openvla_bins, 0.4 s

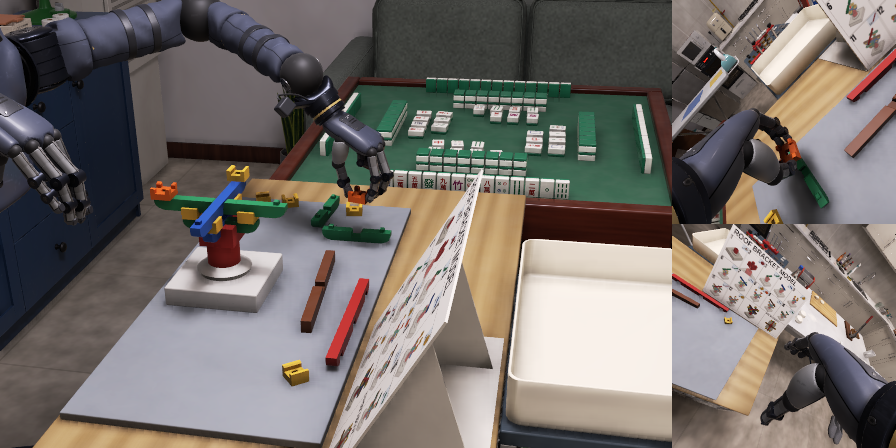R -336 -24 1085, 2 91 41, 96 9 -26, 96, tips 15 -12 123, 21 106 124, 4 106 125, -13 107 122, -28 104 102. L 42 -55 1656, 7 92 39, -90 -11 41, 28, tips 15 -24 124, 24 -66 125, 6 -68 125, -10 -41 57, -21 -41 52. Camera 743, -2 -91 -41

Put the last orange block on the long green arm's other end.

128 128 128 128 128 128 255 128 128 128 128 128 128 128 128 128 128 128 128 128 128 128 98 120 83 129 197 159 34 128 128 128 128 128 128 128 128 128 127 126 127 128 128 128
